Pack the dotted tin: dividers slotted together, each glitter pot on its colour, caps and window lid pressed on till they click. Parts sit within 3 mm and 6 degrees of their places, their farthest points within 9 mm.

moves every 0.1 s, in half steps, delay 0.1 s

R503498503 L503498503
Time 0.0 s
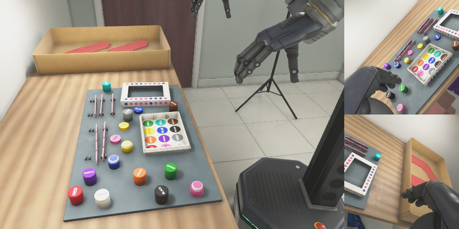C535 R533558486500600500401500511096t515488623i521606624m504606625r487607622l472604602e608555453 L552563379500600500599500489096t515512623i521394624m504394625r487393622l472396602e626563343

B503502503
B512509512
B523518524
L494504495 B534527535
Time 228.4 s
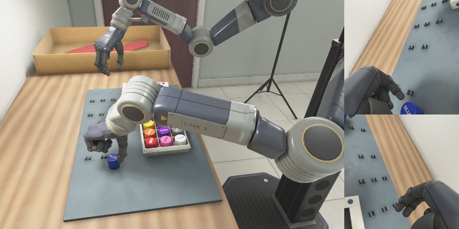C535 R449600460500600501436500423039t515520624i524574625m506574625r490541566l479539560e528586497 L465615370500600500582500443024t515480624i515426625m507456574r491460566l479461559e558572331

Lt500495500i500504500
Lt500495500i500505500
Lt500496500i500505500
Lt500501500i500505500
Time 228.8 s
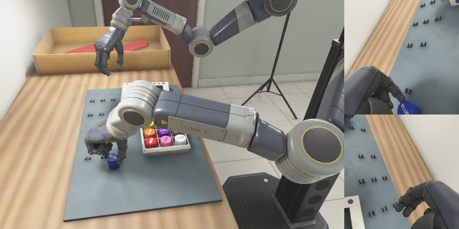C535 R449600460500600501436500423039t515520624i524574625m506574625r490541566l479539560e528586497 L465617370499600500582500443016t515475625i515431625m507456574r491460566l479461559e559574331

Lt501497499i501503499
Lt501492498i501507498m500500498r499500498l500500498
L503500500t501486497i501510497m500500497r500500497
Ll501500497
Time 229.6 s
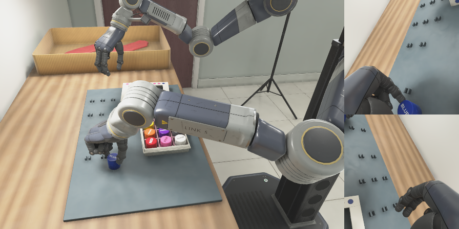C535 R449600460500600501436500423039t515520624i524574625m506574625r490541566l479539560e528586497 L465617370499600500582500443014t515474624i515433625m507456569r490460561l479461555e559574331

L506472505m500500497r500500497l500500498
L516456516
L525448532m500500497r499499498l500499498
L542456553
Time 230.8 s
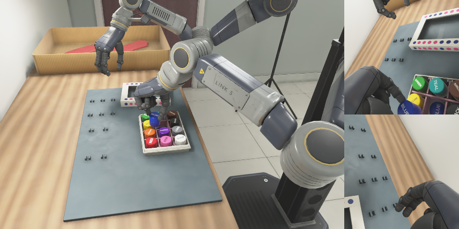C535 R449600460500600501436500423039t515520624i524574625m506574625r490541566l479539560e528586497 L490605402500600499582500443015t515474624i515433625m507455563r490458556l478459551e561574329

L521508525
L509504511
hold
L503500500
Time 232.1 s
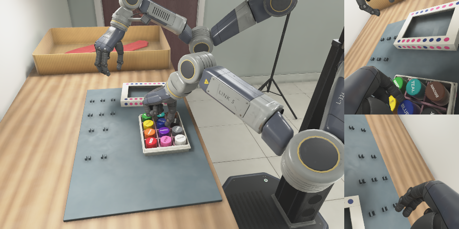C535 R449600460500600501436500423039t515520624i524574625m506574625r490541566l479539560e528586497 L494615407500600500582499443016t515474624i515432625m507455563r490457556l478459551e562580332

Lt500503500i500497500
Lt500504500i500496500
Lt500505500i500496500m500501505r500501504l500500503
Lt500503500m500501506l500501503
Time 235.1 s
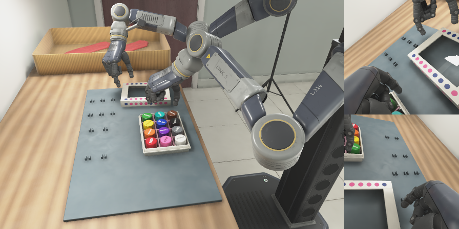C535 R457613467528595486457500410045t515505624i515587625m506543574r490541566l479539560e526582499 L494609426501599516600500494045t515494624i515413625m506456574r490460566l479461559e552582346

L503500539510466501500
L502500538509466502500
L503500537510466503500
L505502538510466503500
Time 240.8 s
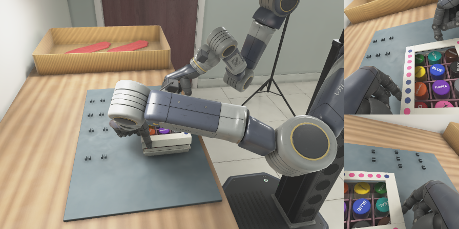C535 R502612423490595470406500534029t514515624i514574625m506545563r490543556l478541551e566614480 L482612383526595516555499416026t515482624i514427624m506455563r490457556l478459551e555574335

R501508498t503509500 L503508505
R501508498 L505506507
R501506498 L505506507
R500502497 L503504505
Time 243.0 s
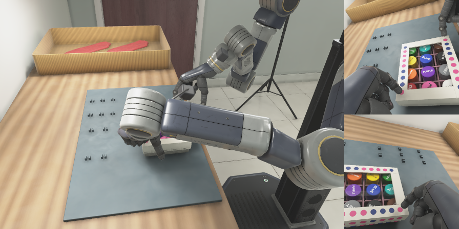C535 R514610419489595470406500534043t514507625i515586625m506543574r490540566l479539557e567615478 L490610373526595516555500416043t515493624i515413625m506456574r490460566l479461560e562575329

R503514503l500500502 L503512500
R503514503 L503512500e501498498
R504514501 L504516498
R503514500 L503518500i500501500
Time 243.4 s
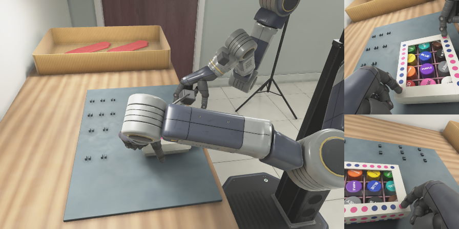C535 R515612419489595469406499534043t514507625i515587625m506543574r490540566l479539559e570615479 L490612372525595517555501416044t515493624i515412625m506456574r490460566l479461559e563576328

Li500502500
R499506502 L502510501i500503501
R499496502i499498501 L500500503
R499480502i499498501 L500484503i499504501
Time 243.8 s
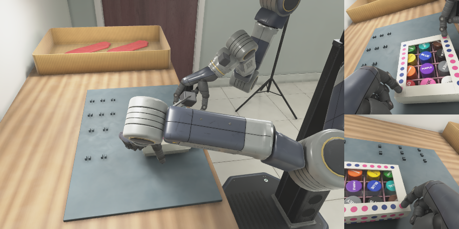C535 R515612419488595470406499534043t514507625i516587625m506543574r490540566l479539559e571616480 L490612372524595518555502416044t515493624i516412625m506456574r490460566l479461559e564576328

R499468502i499498500 L502472504
R502474501i500499500 L502474504i500501500
Ri500501500 L503486503i500499500
L503496503
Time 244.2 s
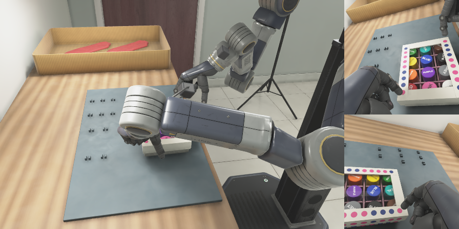C535 R514607419489595470406500534042t514507625i515585626m506543574r490540566l479539559e566614477 L490608372526595516555500416042t515493624i515416626m506456574r490460566l479461559e563574328

Rt501500500
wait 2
R502500504
R500500506 L502498504
hold
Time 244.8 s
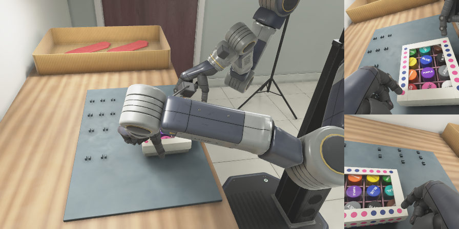C535 R514607419490595470406500534042t515507625i515586626m506543574r490540566l479539559e566614477 L490608372526595516555499416042t515493625i515415626m506456574r490460566l479461559e563574328

hold
hold
R495500503 L496500507
R485500506 L491500516
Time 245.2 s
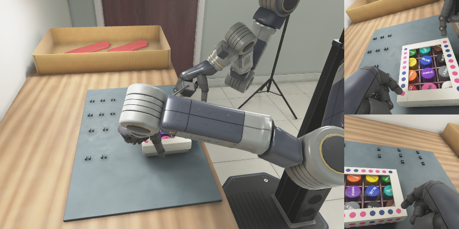C535 R514607420490595470406500534042t515507625i515586626m506543574r490540566l479539559e566614477 L490608373526595516555499416042t515493625i515415626m506456574r490460566l479461559e562574328

R474500509 L484502526
R464502512 L477502533
R457508514 L475506539
R459516515 L477512540
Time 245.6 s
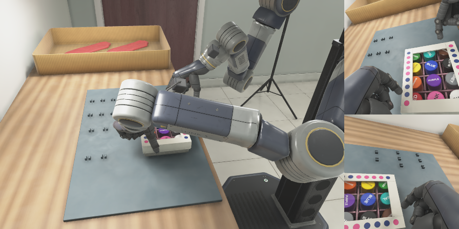C535 R507608421490595470406500534042t515507625i515586626m506543574r490540566l479539559e565614478 L485609379526595516555499416042t515493625i515415626m506456574r490460566l479461559e559573331

R474524509 L484522528e484498516
R492530504t500502500i501499500 L495528512t500497500i500501500
R502526501t500510500i501491500 L502524501499498502500t500489500i500509500
R503516500t500510500 L502518501
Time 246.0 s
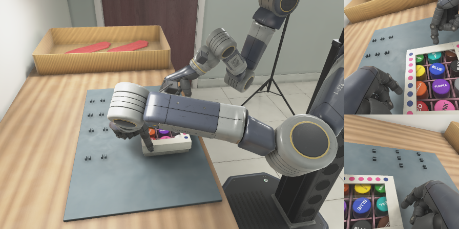C535 R502614423490595470406501534041t515508625i515586626m506543574r490540566l479539559e567615479 L482614383526595516555499416041t515491625i515415626m506456574r490460566l479461559e555573334

R502508501t500510500i500491500 L502510501t500491500i500509500
Rt500499499i500500499 Lt500496499i500503499
Rt500503499i500496499m500500498r500500498l500500498 Lt501493499i501506499m500500497r500500498l500500498
Rt501506499i501494499m500500497r500500497l501500497 Lt501491499i501507499r500500497
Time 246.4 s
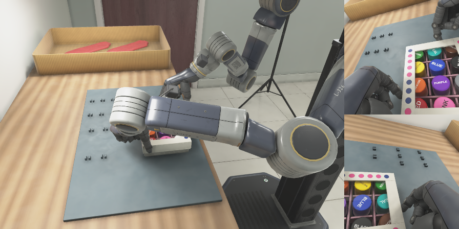C535 R502615423489595470406500534032t515514624i515579626m506543574r490540566l479539559e569615480 L482616383525595516555499417028t515483624i515424626m506456574r490460566l479461559e556575335

Ri501494500m500500497 Li501506499m500500497l501500497
R502498501t501511499i501490499m500500497r500500497l501501497 L502496504t501488499i501508499m500500497r500500497
R502496501t501512499m500500497r500500497 L502494504t501488498m500500497r500500497l501500498
R502494501i501490499m500500497l500500498 L502494504m500500497l500500498
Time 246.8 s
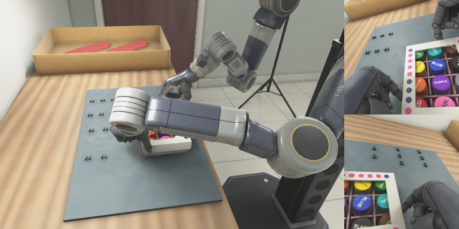C535 R502615423490595470406500534029t515516624i515576625m506543570r490540562l479540556e569615480 L482616383525595516556499417024t515481624i515429625m506456570r490460562l479461556e556575335

R500494500t501512499m500500497r500500497l500500498 L503494505t500492499i500503500m500500497r500500497l500500498
Ri502491499m500500497l500500498 Lt500495499i500502499m500500497l500500498
Rt502511499m500500497r500501497l500501498 L503494505t501496500i500501500r499499499l500499499
Lt502497500i501500500m500500501r499498500
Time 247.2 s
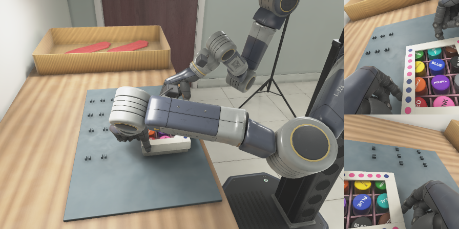C535 R502615423490595470406501534026t514518624i515576625m506543567r490540559l479540553e568615480 L482615383525595516556499417023t514480624i514428625m506456566r491460559l479460554e556575335

Ri501490499m500501497r500501498l500501498 Lm500500502r499498501l500500501
Lt502498500i501499500m500500503r500499502l500501502
R501494498 L503494505t501498500m500500503r500500503l500501503
R501492498t503509499i502492499m500501499r499501499l500501499 L505492504m500501503
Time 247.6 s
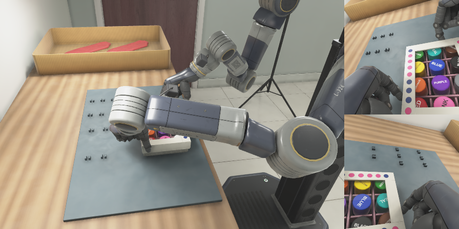C535 R502615423490595470406501534026t514518625i514575625m506544563r491541557l479541551e568615480 L482615383525595516556499417025t514481625i515427625m506456568r490459561l478460555e556575335

Rt502506499i501495499l500501500 Lr500501502
Rt502504499i501497499m500500501r499501500l500500501 Lm500500502l501500501
Rt502502500i501498500m500499503r500500502l501499502 Lr500500501
Ri501499500m500499504r500500503l501499503 Lr500500501
Rt502506499i502494499 Lm500500501l500500501
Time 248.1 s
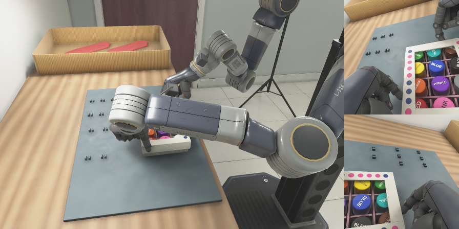C535 R502615423490595470406501534026t514519624i514575625m506544564r490542557l478541552e568615480 L482615383525595516556499417026t514482625i515426625m506456571r490460563l479461557e556574334

R501498498t502509499i502492499m501500500r500501500l500500501 L503500505r500500501
R501502498t501506499i501494499m500500499r500500499l500500499 L503504505i501500500m500500501
Rt500501500i500499500l500500499 Lt501500500i500497501m500500501r500500501
Rt500498500i500502500m499500500 Lt501506500i500492501m500500502r500500501l500500501
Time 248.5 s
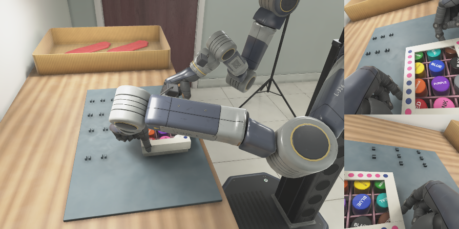C535 R502615423490595470406500534025t514519624i514575625m507544566r490542559l478541553e569615480 L482615383525596516556499417026t514482625i515426625m506457572r490460564l479461558e556575335

Rt500497500i500503500 L503502503t501510500i500489500r500500501
Rt500496500i500504500r500500501 Lt501509499i500491499r500500501
R500500500t500495500i500505500 Li500494499
Rt501490500i501510500m500500504r500500502l501499502 L502498501t500502500i500498500
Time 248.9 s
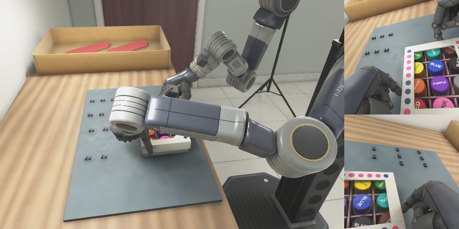C535 R502615423490595470406500534029t514517624i514578625m506544566r490542558l478541553e569615480 L482616383525595516555499417039t515490625i515416625m506457574r490460565l478461559e556575335

R502500501t501492500i501510500m500500506r500500503l501498503
Ri501505500m500500506r500501504l500499505
Rm500500505
Ri500498500r500500502
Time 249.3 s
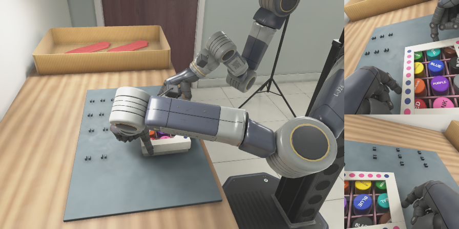C535 R502615423490595470406500534043t514508624i515588625m506544571r490542562l479539556e569615480 L482616383525595516555499417043t515492625i515414625m506457574r490460566l478461559e556575335

R502498501l500500502
R502496501r500499501 L502496501
R502494501r500499501 L502494501
R502490501l501500501 L503490503
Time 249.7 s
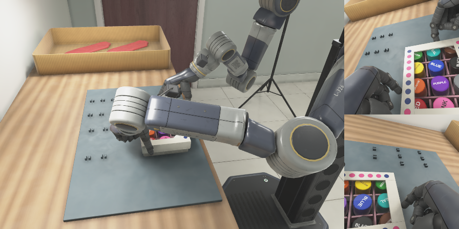C535 R502615423490595470406500534043t515507624i515586625m506544574r490542564l478539559e568615480 L482615383525595516555499417042t515492625i515414625m506457574r490460566l478461559e556575335

R502476501r500499501 L503474503
R502458504r500499501 L503458497
R499446523e460486495 L505444478
R494440542r500500501 L511438459
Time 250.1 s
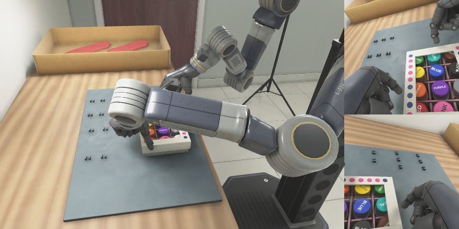C535 R502610423489595470406500534043t515507624i515586625m506544574r490541565l479539560e565614479 L482610383525595516555499417042t515492625i515414625m506457574r490460566l478461559e555573334

R491446555 L513446448
R492458559 L512460445
R493472549 L510474457e506478484
R496484530 L508482472
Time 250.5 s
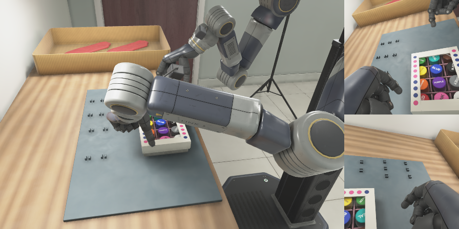C535 R500599434489595470406500534043t515507624i515586625m506544574r490540566l479539560e559612480 L484599372525595516556499417042t515492625i515414625m506457574r490460566l478461559e557568329

R498492514 L505490488
R500498506
hold
hold
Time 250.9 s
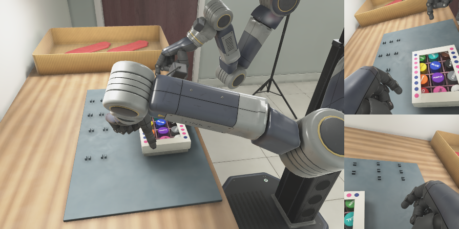C535 R499597438490595470406500534043t515507624i515586625m506544574r490540566l479539560e558611480 L485597368525595516555499417042t515492625i515414625m506457574r490460566l478461559e558566328

hold
hold
hold
hold
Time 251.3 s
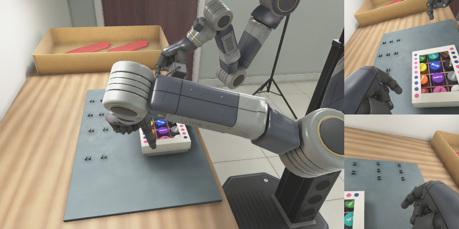C535 R499597438490595470406500534043t515507624i515586625m506544574r490540566l479539560e558612480 L485597369525595516555499417042t515492625i515414625m506457574r490460566l478461559e558566328

hold
hold
hold
hold
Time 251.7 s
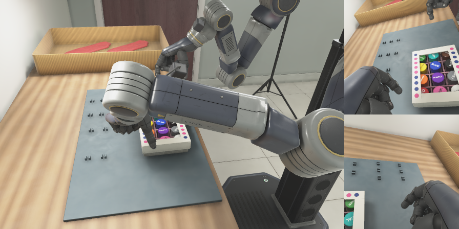C535 R499597438490595470406500534043t515507624i515586625m506544574r490540566l479539560e558612480 L485597369525595516555499417042t515492625i515414625m506457574r490460566l478461559e558566328

done
